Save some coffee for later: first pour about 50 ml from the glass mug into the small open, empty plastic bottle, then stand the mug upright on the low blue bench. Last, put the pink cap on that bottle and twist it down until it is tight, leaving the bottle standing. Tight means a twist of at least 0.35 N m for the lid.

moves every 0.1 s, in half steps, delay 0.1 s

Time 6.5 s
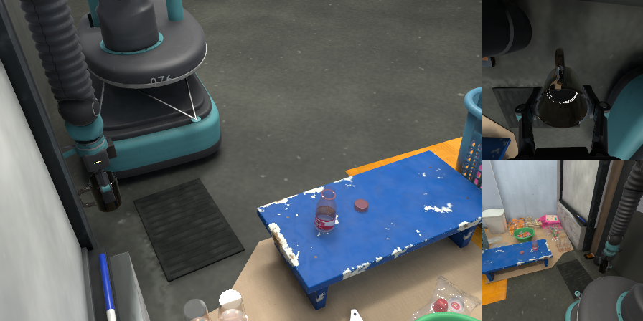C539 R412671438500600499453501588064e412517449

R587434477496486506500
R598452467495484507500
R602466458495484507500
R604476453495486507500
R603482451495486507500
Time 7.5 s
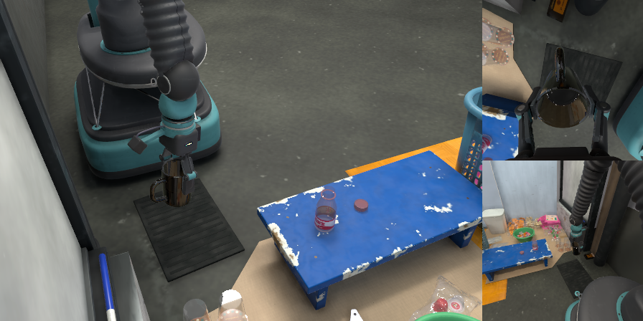C539 R463651418488599489432499574064e452507463

R602486449492484506500
R603486451490484507500
R605486450490486507500
R605486450490486507500
R605486450491486504500
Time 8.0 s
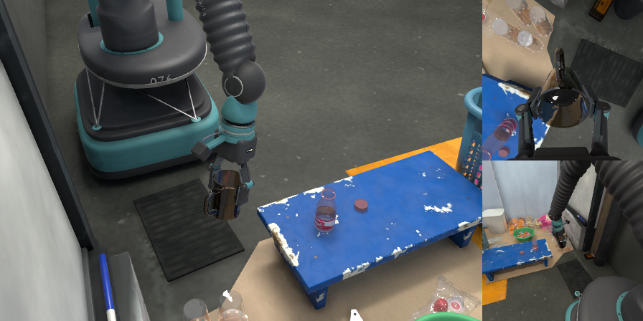C539 R490648405483596480423499564064e467515465

R605486450491486504500
R603486451489486505500
R602486454486486507500
R598486458480486510500
R579486474474490515500
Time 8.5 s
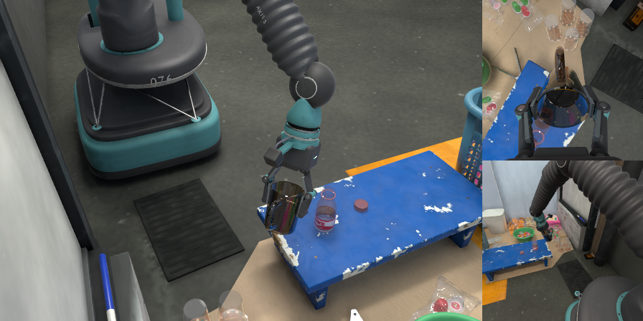C539 R518644392480593470416500554064e480528465

R548488494470494517500
R525490505470496515500
R511492508473498513500
R507494510481500512500
R502496508487500509500
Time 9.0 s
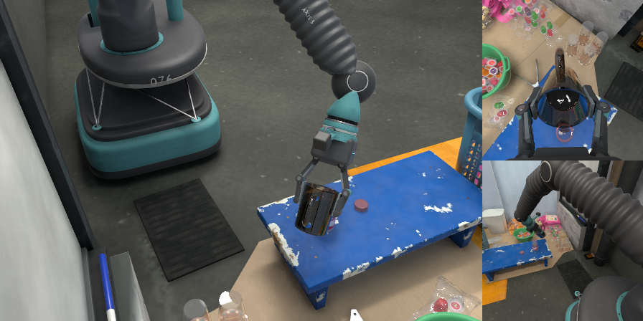C539 R531642390471580447413500549064e491536471

R501498506491500504500
hold
R500498500
R500498500498500501500
R500498500
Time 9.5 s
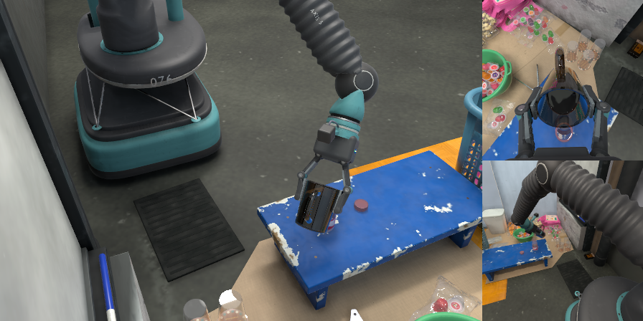C539 R531642391468575442413500549064e493537472

hold
hold
hold
hold
hold
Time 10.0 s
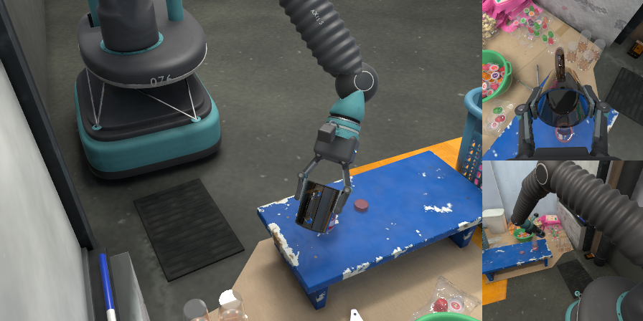C539 R531642391467574442413500549064e493537473

hold
hold
hold
R502498504496500502500
R504498507491500504500
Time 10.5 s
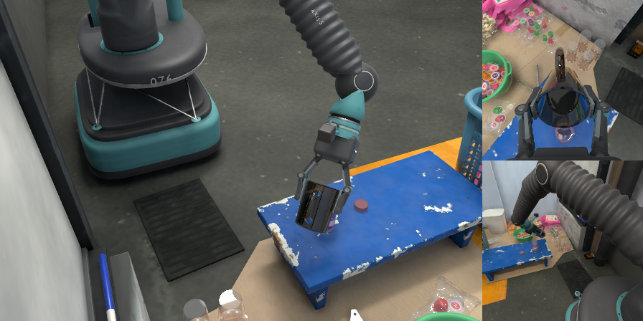C539 R531642391467574442413500549064e493537473

R506500513487500509500
R510500515485500510500
R509500513483500511500
R505498511480500510500
R504498507480500510500
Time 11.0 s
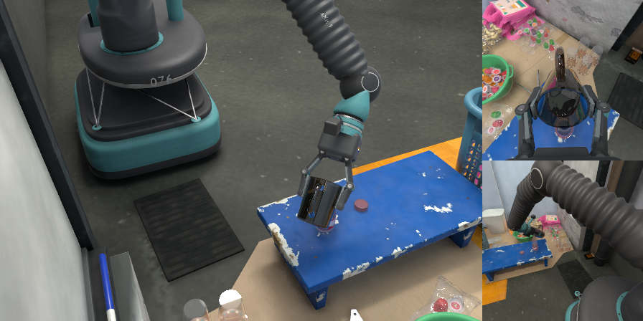C539 R533642394462565434413500549064e497540476

R502494504481500512500
R501494502481500512500
R500496500480500510500
R499498498487500506500
R499500498
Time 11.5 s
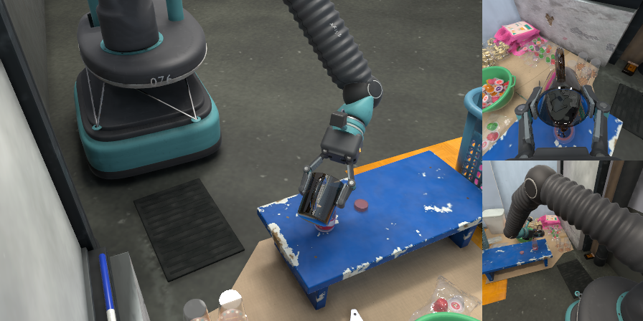C539 R533641395457549424413500549064e501545478

R499498498498500501500
R500498500496500502500
hold
R501496502496500502500
R498496501496500502500
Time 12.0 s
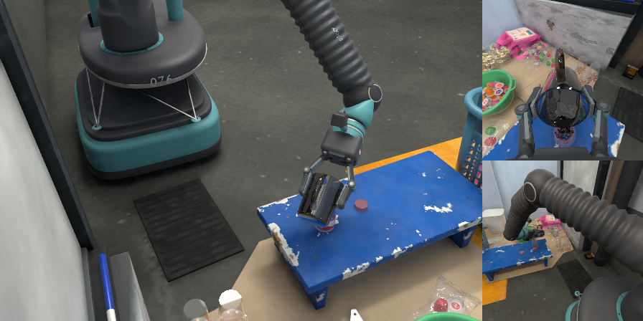C539 R533641394456545422413500549064e501547478

R498498501496500502500
R500498500496500502500
R503498501495500503500
hold
R501498502497500504500
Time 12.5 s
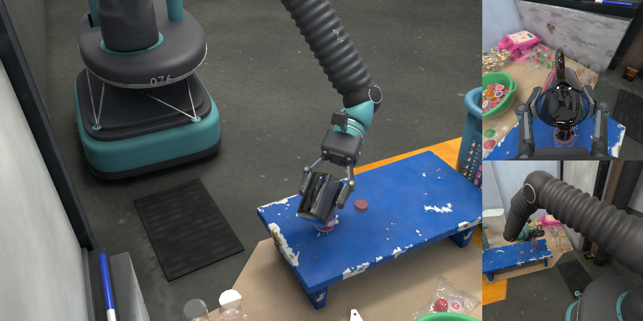C539 R533641394456542421413500549064e502548478

R500496500496500502500
R500498500496500502500
R500498500496500502500
R501498502496500502500
R501496502495500503500
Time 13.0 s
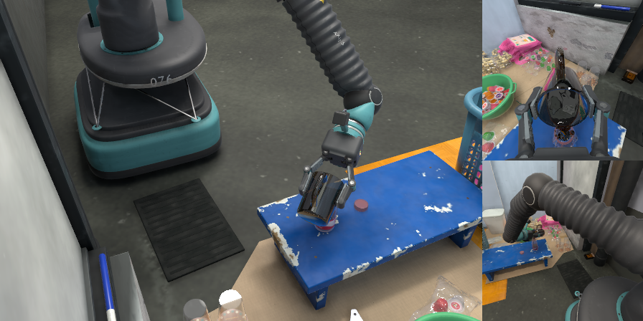C539 R533641394455539420413500549064e503550479

hold
R500496500496500502500
R500496500496500502500
R500498500496500502500
R500498500495500503500
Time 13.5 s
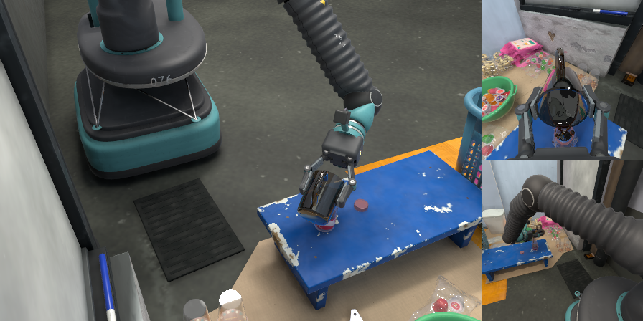C539 R533640395454536419413500549064e503551479

R499498503
R499498503496500502500
R500498500496500502500
R500498500496500504500
hold
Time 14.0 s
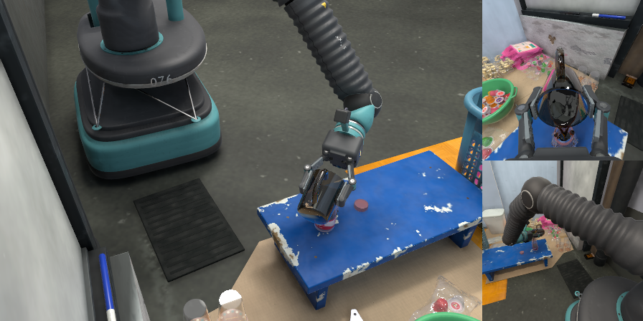C539 R533640395454532417413500549064e504552479

R501498502496500502500
R501498502496500502500
R501498502495500503500
hold
hold
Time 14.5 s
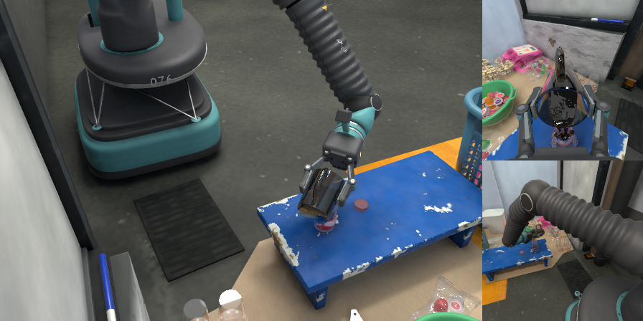C539 R533640395453528416413500549064e504554480

R500498500509500496500
R500502500521500487500
R499504498530500483500
R498508496533500481500
R497504495535500480500
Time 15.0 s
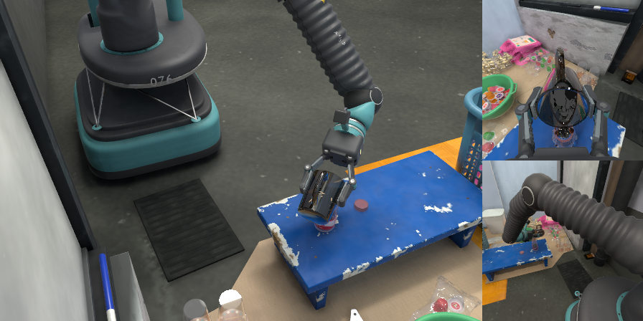C539 R533641395455541421413500549064e502548479

R498500496531500482500
R499498498521500487500
hold
hold
hold
